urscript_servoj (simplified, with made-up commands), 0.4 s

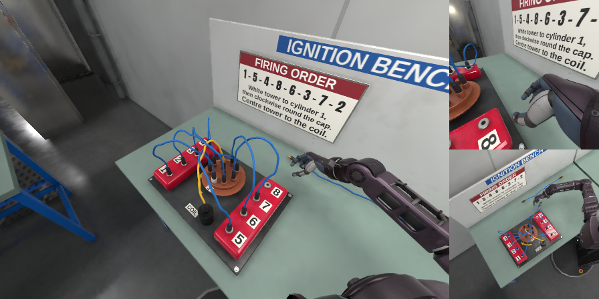R joints -23 63 18 112 74 -42 41, 436 -336 950, 22 59 -78, 94 -34 0, 17, tips 13 19 104, 13 60 105, 5 37 62, -8 33 55, -18 33 50. Torso joints 701. Base. Camera 128 -21 1424, 68 -15 -71, -22 -98 0
servoj([-0.4013, 1.1004, 0.3196, 1.9574, 1.2847, -0.7360, 0.7241])
rq_move(200)
set_thumb([0.013, 0.019, 0.104])
set_index([0.013, 0.060, 0.105])
set_middle([0.005, 0.037, 0.062])
set_ring([-0.008, 0.033, 0.055])
set_little([-0.018, 0.033, 0.050])
set_torso([0.701])
set_base([0.000, 0.000, 0.0000])

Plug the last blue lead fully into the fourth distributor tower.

servoj([-0.2274, 1.0352, 0.2329, 1.7280, 1.1013, -0.6946, 0.9054])
rq_move(199)
set_thumb([0.012, 0.018, 0.104])
set_little([-0.018, 0.033, 0.051])
set_base([0.000, 0.000, -0.0002])
